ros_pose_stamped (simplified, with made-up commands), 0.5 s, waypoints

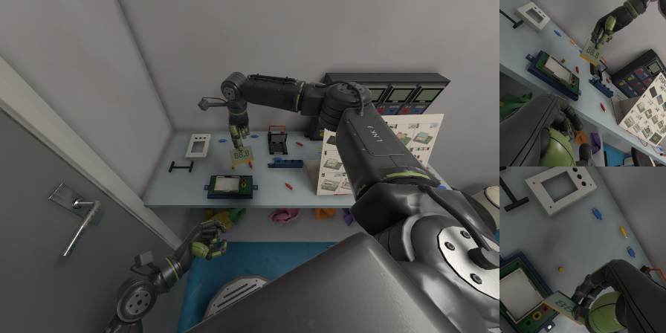R 538 -200 150, -55 2 -83, 82 -14 -55, 0, tips 15 40 124, 24 54 125, 6 54 125, -10 42 57, -22 41 52. L 258 -45 116, -27 -94 -19, -94 22 25, 10, tips 17 -29 106, 18 -65 108, 6 -43 74, -10 -40 66, -21 -39 60. Base. Head -25 49. Camera 92 -33 595, 59 -27 -76, -42 -91 0
right_pose: {position: {x: 0.5385, y: -0.1997, z: 0.1496}, orientation: {x: -0.723, y: -0.627, z: 0.213, w: 0.195}}
right_gripper: {position: 0.0000}
right_thumb: {thumb_x: 0.0151, thumb_y: 0.0397, thumb_z: 0.1242}
right_index: {index_x: 0.0242, index_y: 0.0538, index_z: 0.1252}
right_middle: {middle_x: 0.0057, middle_y: 0.0543, middle_z: 0.1247}
right_ring: {ring_x: -0.0103, ring_y: 0.0420, ring_z: 0.0571}
right_little: {little_x: -0.0218, little_y: 0.0410, little_z: 0.0523}
left_pose: {position: {x: 0.2582, y: -0.0454, z: 0.1159}, orientation: {x: 0.538, y: -0.552, z: 0.316, w: 0.553}}
left_gripper: {position: 0.0098}
left_thumb: {thumb_x: 0.0173, thumb_y: -0.0292, thumb_z: 0.1065}
left_index: {index_x: 0.0175, index_y: -0.0646, index_z: 0.1079}
left_middle: {middle_x: 0.0062, middle_y: -0.0434, middle_z: 0.0743}
left_ring: {ring_x: -0.0096, ring_y: -0.0404, ring_z: 0.0659}
left_little: {little_x: -0.0214, little_y: -0.0393, little_z: 0.0597}
base: {forward: 0.0000, left: 0.0000, turn_left: 0.000}
head: {pan: -0.436, tilt: 0.864}

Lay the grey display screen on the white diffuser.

right_pose: {position: {x: 0.5243, y: -0.1185, z: 0.1151}, orientation: {x: -0.654, y: -0.648, z: 0.285, w: 0.264}}
right_thumb: {thumb_x: 0.0159, thumb_y: 0.0460, thumb_z: 0.1222}
right_index: {index_x: 0.0227, index_y: 0.0502, index_z: 0.1238}
right_middle: {middle_x: 0.0055, middle_y: 0.0508, middle_z: 0.1231}
right_ring: {ring_x: -0.0106, ring_y: 0.0414, ring_z: 0.0576}
right_little: {little_x: -0.0211, little_y: 0.0402, little_z: 0.0530}
left_pose: {position: {x: 0.2581, y: -0.0445, z: 0.1158}, orientation: {x: 0.538, y: -0.552, z: 0.316, w: 0.553}}
left_gripper: {position: 0.0100}
left_thumb: {thumb_x: 0.0173, thumb_y: -0.0290, thumb_z: 0.1066}
left_index: {index_x: 0.0172, index_y: -0.0645, index_z: 0.1079}
left_middle: {middle_x: 0.0061, middle_y: -0.0435, middle_z: 0.0739}
left_ring: {ring_x: -0.0096, ring_y: -0.0404, ring_z: 0.0660}
left_little: {little_x: -0.0215, little_y: -0.0393, little_z: 0.0599}
head: {pan: -0.434, tilt: 0.863}
